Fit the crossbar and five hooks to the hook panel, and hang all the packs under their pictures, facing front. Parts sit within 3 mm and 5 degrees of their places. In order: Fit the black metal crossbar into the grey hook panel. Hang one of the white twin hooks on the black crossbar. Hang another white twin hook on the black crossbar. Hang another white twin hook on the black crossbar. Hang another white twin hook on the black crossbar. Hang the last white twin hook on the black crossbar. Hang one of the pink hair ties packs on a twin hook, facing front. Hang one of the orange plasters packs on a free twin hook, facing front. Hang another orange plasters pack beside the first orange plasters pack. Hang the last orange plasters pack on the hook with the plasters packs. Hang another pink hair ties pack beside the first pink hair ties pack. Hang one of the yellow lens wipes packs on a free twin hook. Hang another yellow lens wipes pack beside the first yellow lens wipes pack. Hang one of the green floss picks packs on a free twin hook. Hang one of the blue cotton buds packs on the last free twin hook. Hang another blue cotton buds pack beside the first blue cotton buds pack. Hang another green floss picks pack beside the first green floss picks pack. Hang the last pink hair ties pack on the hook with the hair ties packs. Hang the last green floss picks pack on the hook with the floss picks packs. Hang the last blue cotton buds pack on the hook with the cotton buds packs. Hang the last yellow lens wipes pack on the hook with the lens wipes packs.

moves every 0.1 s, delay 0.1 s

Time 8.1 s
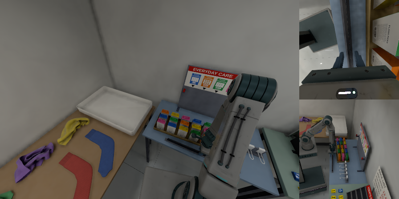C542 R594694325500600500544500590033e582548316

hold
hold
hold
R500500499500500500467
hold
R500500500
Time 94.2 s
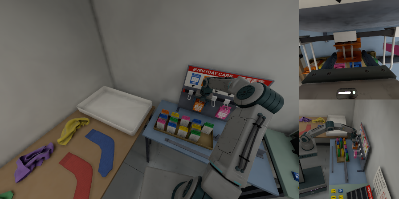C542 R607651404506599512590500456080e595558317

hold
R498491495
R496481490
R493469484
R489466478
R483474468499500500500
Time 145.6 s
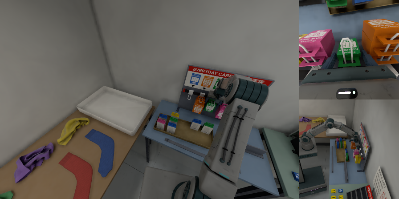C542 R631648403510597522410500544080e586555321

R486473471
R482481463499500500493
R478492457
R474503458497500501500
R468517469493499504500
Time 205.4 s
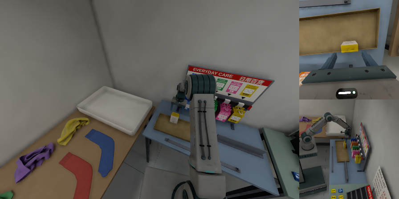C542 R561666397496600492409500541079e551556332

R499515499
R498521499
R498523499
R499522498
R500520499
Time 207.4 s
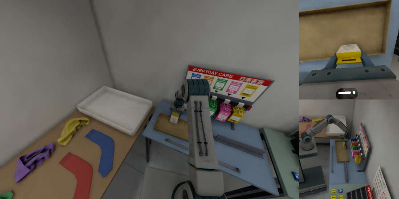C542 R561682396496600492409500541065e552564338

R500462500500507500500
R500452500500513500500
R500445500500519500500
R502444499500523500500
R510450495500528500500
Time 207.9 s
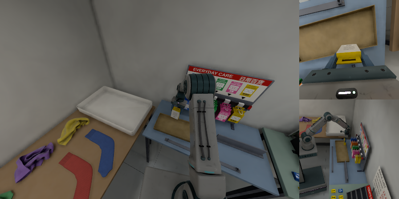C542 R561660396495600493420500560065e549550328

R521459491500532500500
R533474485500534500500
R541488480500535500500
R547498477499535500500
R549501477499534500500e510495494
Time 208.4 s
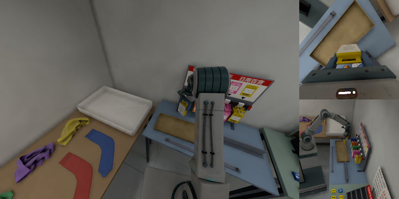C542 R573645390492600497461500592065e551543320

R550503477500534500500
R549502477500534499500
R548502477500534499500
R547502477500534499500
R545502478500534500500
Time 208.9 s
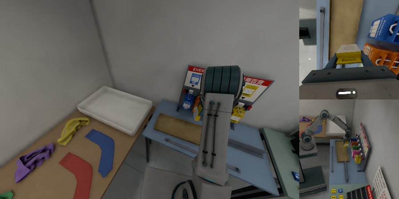C542 R598646378492600502523500597065e558541318

R544502479500534500500
R543502480500534499500
R541502481500534499500
R540502481500534500500
R540502481500534500500
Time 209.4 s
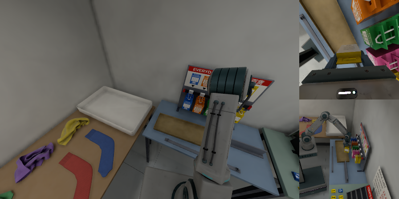C542 R621647367495600506575500566065e564543318

R539502481500534500500
R539502481500534499500
R539501481500534499500
R540502482500534500500
R540502487500533500500
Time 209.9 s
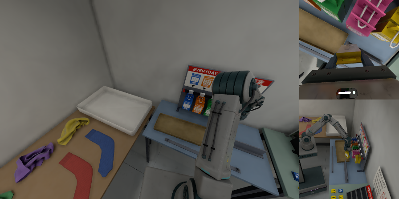C542 R644648356500600508600500503065e573549322

R538502495500531500500
R531501510500524499500
R523501523500517499500
R516501526500510500500
R511501521500506500500
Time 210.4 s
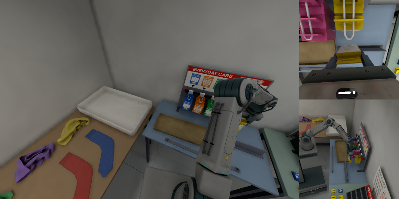C542 R659649358503600507592500461065e580558327

R506500511
hold
hold
hold
R501500503
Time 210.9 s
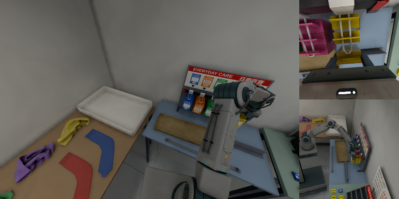C542 R662649363504600507590500456065e583563329

R502500507
R504500509
R505501509
R504501508
R504502508
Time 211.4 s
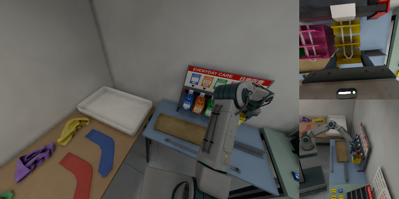C542 R664649367504600507590500456065e584565330

R504503507
R503504507
hold
hold
R500500500
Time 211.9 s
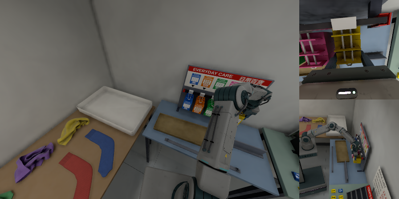C542 R665651370504600507590500456065e586569331

hold
R500500500500500500514
hold
hold
hold
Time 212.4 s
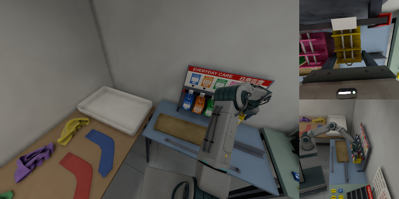C542 R665651370504600507590500456079e586569331

hold
hold
R498492496
R496483491
R493471486
R491467481
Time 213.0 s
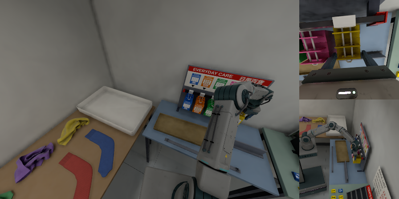C542 R664646368504600507590500456079e584563329

R487471472e481471487
R483480463e478470485
R481484461e479470483
R483486464
R487489472
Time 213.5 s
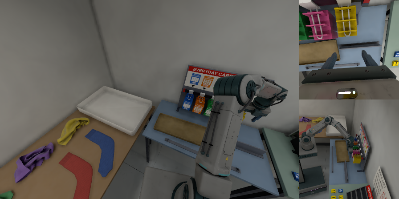C542 R657634353504600507590500456079e575551322

R491492481
R495496491
hold
hold
R500499500
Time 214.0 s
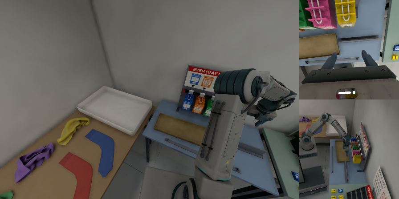C542 R653631345504600507590500456079e571544317

hold
hold
hold
hold
hold
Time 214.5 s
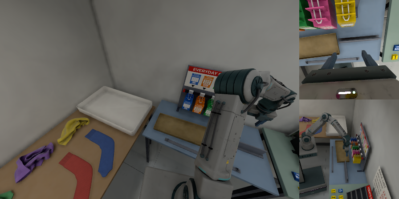C542 R653631345504600507590500456079e571544317

hold
hold
hold
hold
hold
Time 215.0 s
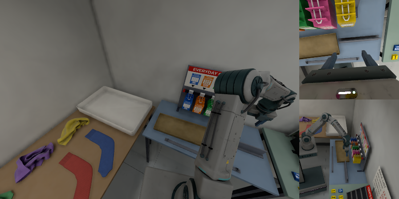C542 R653631345504600507590500456079e571544317

done
